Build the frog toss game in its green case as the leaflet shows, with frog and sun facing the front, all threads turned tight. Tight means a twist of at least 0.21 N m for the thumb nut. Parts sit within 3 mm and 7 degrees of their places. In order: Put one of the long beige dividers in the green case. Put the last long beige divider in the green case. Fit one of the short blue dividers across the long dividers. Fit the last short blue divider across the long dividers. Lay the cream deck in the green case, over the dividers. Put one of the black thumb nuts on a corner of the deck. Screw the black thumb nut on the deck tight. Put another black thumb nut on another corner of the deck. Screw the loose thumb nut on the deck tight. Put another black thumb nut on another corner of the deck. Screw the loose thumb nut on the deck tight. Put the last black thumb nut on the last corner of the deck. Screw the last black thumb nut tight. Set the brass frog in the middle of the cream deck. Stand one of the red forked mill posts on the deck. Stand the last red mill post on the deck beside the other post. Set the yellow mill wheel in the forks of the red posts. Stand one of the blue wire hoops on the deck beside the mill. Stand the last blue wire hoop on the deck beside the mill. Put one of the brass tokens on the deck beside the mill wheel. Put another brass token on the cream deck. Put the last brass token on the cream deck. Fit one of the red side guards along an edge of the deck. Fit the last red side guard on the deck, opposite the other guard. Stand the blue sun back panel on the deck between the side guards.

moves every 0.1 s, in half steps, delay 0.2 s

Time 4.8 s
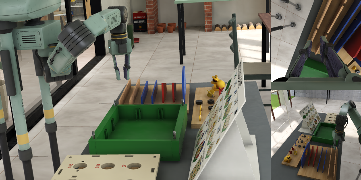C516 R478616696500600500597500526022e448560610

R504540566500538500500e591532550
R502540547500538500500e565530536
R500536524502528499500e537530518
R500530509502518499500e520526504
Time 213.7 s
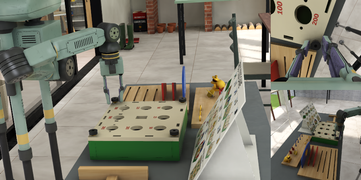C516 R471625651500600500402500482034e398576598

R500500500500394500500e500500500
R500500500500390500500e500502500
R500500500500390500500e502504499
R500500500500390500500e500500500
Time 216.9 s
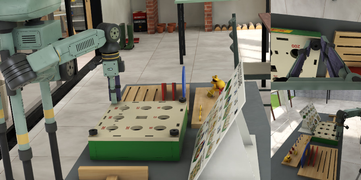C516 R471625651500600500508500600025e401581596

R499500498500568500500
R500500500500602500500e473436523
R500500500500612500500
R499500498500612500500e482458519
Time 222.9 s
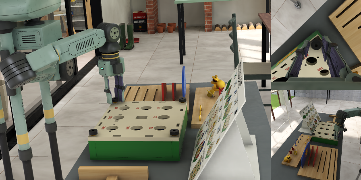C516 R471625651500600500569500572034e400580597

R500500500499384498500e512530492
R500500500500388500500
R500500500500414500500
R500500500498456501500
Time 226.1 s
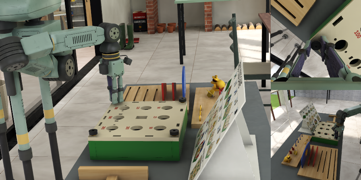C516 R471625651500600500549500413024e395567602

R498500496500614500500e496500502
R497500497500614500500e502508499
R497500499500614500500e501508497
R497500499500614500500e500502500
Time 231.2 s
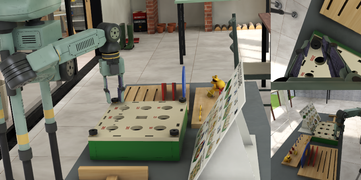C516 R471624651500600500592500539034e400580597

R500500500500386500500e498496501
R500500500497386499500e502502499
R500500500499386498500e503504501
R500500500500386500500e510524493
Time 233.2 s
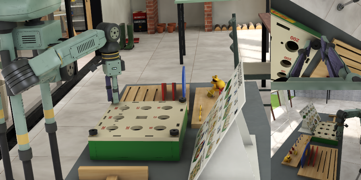C516 R471624651500600500477500597025e402584595

R502500499500614500500
R502500499500614500500e480444524
R502500499500616500500e489470514
R502500499500612500500e499494503
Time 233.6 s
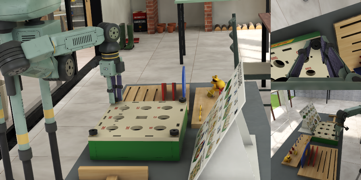C516 R471624651500600500554500584025e396570600

R502500499500612500500e503506497
R502500499500614500500e505506496
R501500497500614500500e499502498
R501500497500612500500e499502498
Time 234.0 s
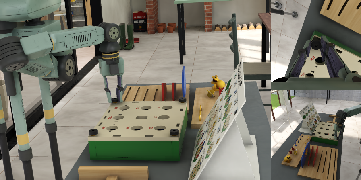C516 R471625651500600500599500517025e395567602

R501500497500612500500e498498501
R501500497500612500500e497494503
R501500497500614500500e498498501
R501500497500614500500e500508496
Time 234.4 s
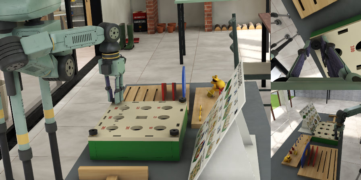C516 R471625651500600500580500440025e395567602

R501500497500614500500e500508496
R498498496500614500500e497504499
R498498496500614500500e499504498
R498498496500614500500e500508496
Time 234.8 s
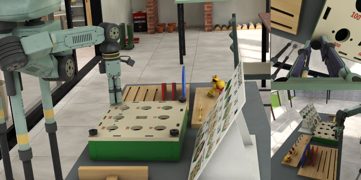C516 R471625651500600500510500401025e395567602

R499498498500614500500e496496502
R499498498500614500500e495494503
R497498499500612500500e497502499
R497498499500614500500e498506496
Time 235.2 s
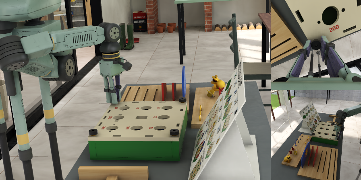C516 R471625651500600500434500425025e395566602

R497498499502614499500e498504501
R497498499502614499500e498504501
R497498499500612500500e493488508
R498498501500614500500e492488506
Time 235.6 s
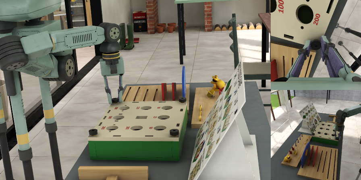C516 R471625651500600500400500497025e395566602

R498498501500590500500e493486508
R498498501500544500500
R500498500500512500500
hold
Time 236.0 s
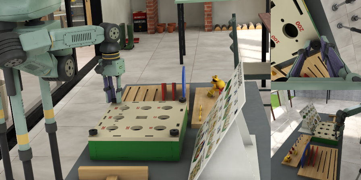C516 R471625651500600500422500562025e394564603

hold
R500498500500500500510
R500498500500500500509
hold
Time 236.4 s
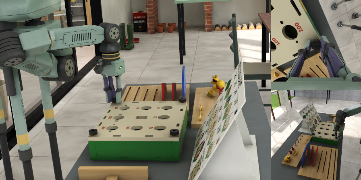C516 R471625651500600500423500564025e394563604

hold
R500500500500474500500
R498500501500430500500
R500500500500398500500e523566468
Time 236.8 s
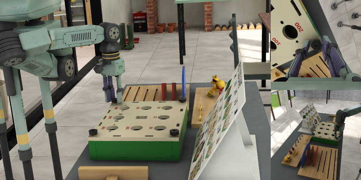C516 R471624651500600500422500563034e394563604

R500500500500390500500
R500500500500388500500
R500502500500388500500e517534488
R500500500500388500500e507512497
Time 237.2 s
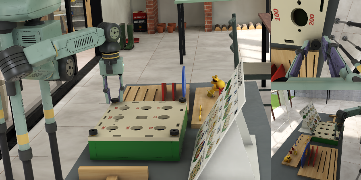C516 R471624651500600500400500496034e398574598

R500500500497388499500e504504498
R501500502499388498500e498498501
R500500500500386500500e495488504
R500500500500386500500e500502500
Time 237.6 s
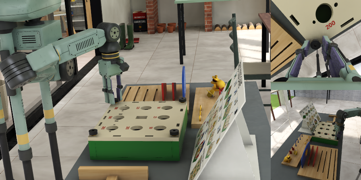C516 R471624651500600500427500431034e400580597

R500500500500386500500e502504499
R500500500500388500500e499494503
R500500500498386501500e502498499
R500500500500388500500e504506498
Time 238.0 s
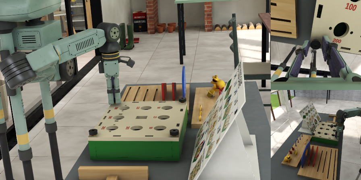C516 R471625651500600500511500401034e400580597

R500500500500386500500e498498501
R500500500500386500500e499504498
R498500501500386500500e502504499
R500500500500388500500e498496501
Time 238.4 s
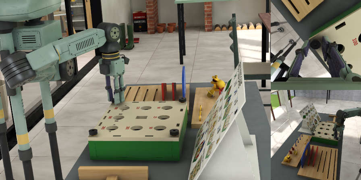C516 R471624651500600500574500432034e400579597

R500500500500386500500e502502499
R500500500500386500500e502504499
R502500499500386500500e498496501
R500498500499384498500e503502501
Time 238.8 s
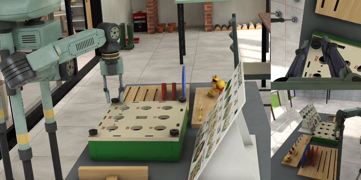C516 R471625651500600500598500518034e400580596

R500500500500386500500e502502499
R500502500500386500500e499494503
R500500500498386501500e499488503
R500500500499388498500e501500502
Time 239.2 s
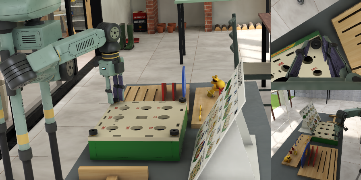C516 R471625651500600500553500585034e401580596

R500500500500388500500
R500500500500412500500e519540489
R500500500500456500500
hold
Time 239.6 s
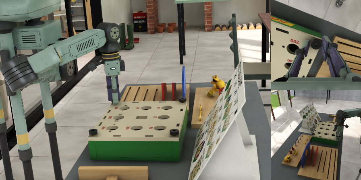C516 R471624651500600500475500597034e401582596

hold
R500500500500500500466
hold
hold
hold
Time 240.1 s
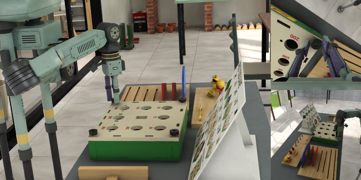C516 R471624651500600500465500594034e403585595

hold
hold
hold
hold
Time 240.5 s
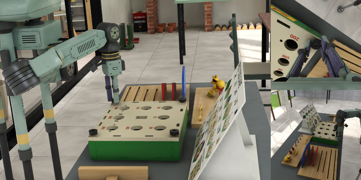C516 R471624651500600500465500594026e403585595

R500500500500524500500
R500500500500566500500
R500500500500596500500e473442517
R500500500500604500500
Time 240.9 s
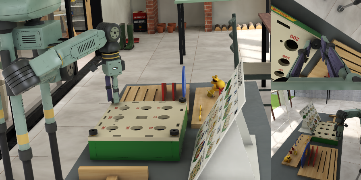C516 R471624651500600500470500596025e402584595

R500500500500606500500e472434526
R500500500500608500500
R500500500500606500500e487468515
R500500500500608500500e498498501
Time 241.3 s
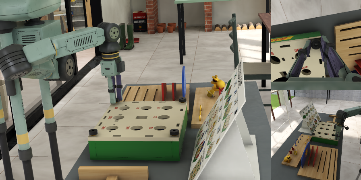C516 R471624651500600500542500591025e397571600

R502500499500608500500e498496501
R502500499500608500500e501494502
R502500499500608500500e501502497
R501500497500606500500e503508497
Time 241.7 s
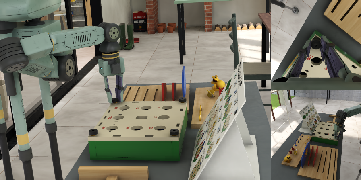C516 R471624651500600500594500535025e395567602

R501500497500608500500e498500501
R501500497500610500500e500500500
R501500497500610500500e499502498
R501500497500610500500e498496501
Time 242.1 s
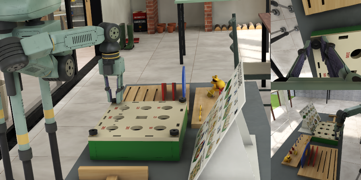C516 R471625651500600500595500469025e395567602

R499500498500610500500e498498501
R499500498500608500500e500502500
R499500498500606500500e500502500
R499498498500606500500e502504499
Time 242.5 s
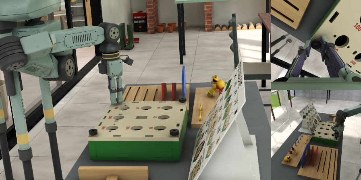C516 R471625651500600500535500406025e395567602

R499498498500610500500e498500501
R499498498500608500500e496496502
R499498498500606500500e497502499
R499498498500610500500e500500500
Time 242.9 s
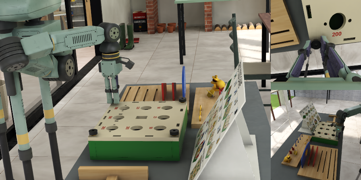C516 R471625651500600500468500405025e395567602

R499498498500610500500e496496502
R499498498500606500500e497500499
R499498498500608500500e500510496
R499498498500608500500e495494503
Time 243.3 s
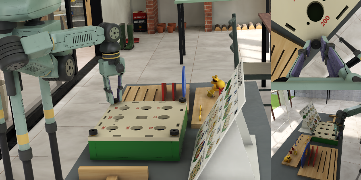C516 R471625651500600500407500464025e395566602

R499498498500586500500
R499498498500546500500
hold
hold
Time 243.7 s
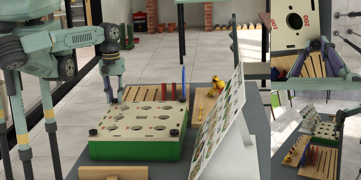C516 R471625651500600500406500533025e395565603

R497498499500514500500e497496503
R497498499500522500500e499504498
R497498499498518501500
hold
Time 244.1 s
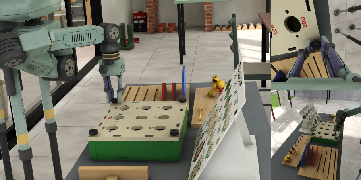C516 R471625651500600500409500542025e394564603

hold
R497498499500502500513
hold
hold
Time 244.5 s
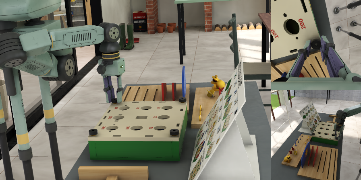C516 R471625651500600500412500548025e394564603

R500500500
hold
hold
hold
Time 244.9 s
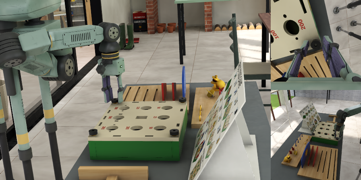C516 R471624651500600500413500549038e394564603

hold
R500502500
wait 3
R501480502500496500500
R506462504500492500522
